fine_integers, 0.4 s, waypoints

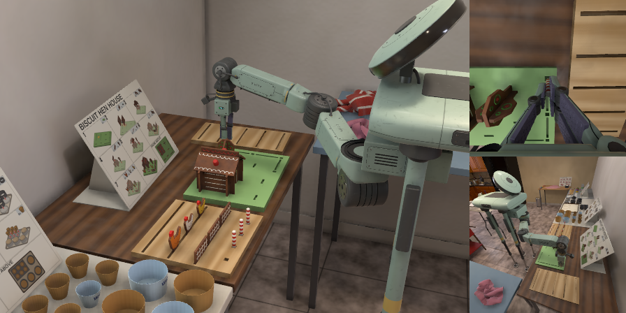R 752 -382 75, 0 0 -100, 3 -100 0, 6. Base. Camera 116 1370 926, 29 -85 -45, -95 -33 1
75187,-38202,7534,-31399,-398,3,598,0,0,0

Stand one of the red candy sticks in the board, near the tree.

75219,-38072,7432,-31398,-399,-12,468,5,-1,0
